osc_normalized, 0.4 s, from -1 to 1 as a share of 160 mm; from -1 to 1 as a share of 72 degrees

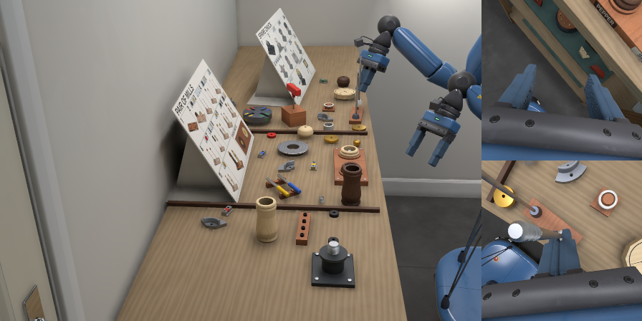R 550 -199 913, 34 37 -87, 73 -68 0, 5. L 356 219 869, 41 44 -80, 74 -68 0, 70. Base. Camera 461 1769 1614, 23 -86 -45, -97 -24 -4

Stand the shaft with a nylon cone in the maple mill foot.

[-0.195, 0.443, 0.024, -0.001, -0.001, -0.039, 1.00, -0.004, 0.001, -0.002, 0.000, 0.000, 0.000, -0.48, 0.000, 0.000, 0.000]
